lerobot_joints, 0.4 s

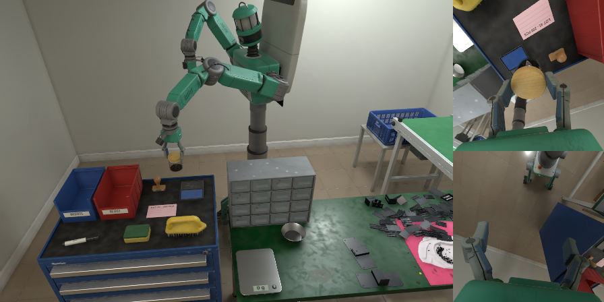R joints 153 16 47 114 -35 -62 58, 386 -111 524, 0 0 -100, 0 100 0, 116. L joints 114 -5 -59 64 -124 77 12, 607 514 430, 0 0 -100, 87 -49 0, 57. Torso joints 472. Base. Camera 698 1649 1145, -23 -81 -53, -95 30 -4
{"right_j1.pos": 152.7, "right_j2.pos": 15.8, "right_j3.pos": 46.7, "right_j4.pos": 113.9, "right_j5.pos": -34.7, "right_j6.pos": -61.6, "right_j7.pos": 58.5, "right_grip.pos": 100, "left_j1.pos": 114.0, "left_j2.pos": -5.3, "left_j3.pos": -58.9, "left_j4.pos": 64.3, "left_j5.pos": -124.3, "left_j6.pos": 77.0, "left_j7.pos": 12.2, "left_grip.pos": 49, "t1.pos": 472.1, "forward.pos": 0.0, "left.pos": 0.0, "turn_left.pos": 0.0}

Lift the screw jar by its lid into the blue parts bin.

{"right_j1.pos": 152.7, "right_j2.pos": 15.7, "right_j3.pos": 46.7, "right_j4.pos": 114.0, "right_j5.pos": -34.7, "right_j6.pos": -61.6, "right_j7.pos": 58.5, "right_grip.pos": 100, "left_j1.pos": 114.1, "left_j2.pos": -5.2, "left_j3.pos": -59.0, "left_j4.pos": 64.2, "left_j5.pos": -124.4, "left_j6.pos": 77.1, "left_j7.pos": 12.2, "left_grip.pos": 41, "t1.pos": 472.1, "forward.pos": 113.7, "left.pos": -66.4, "turn_left.pos": 3.1}
